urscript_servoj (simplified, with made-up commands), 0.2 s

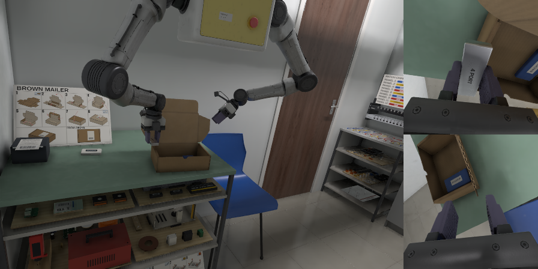R joints -3 54 -59 119 55 -34 -26, 194 -141 1021, 2 69 -72, 93 -28 -24, 46. L joints -29 32 -34 117 7 -76 48, 133 206 945, 0 0 -100, 8 -100 0, 31. Torso joints 669. Base. Camera -872 464 1332, 85 -42 -31, -40 -91 13
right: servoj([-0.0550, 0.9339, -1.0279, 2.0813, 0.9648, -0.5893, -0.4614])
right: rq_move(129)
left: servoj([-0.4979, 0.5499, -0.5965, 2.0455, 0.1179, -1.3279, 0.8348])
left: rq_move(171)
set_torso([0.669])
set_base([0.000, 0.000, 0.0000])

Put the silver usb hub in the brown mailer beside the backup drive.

right: servoj([-0.0542, 0.9336, -1.0285, 2.0796, 0.9663, -0.5882, -0.4632])
right: rq_move(128)
left: servoj([-0.4483, 0.4286, -0.7200, 2.0152, -0.0039, -1.4027, 0.8225])
left: rq_move(255)
set_base([0.000, 0.000, -0.0003])
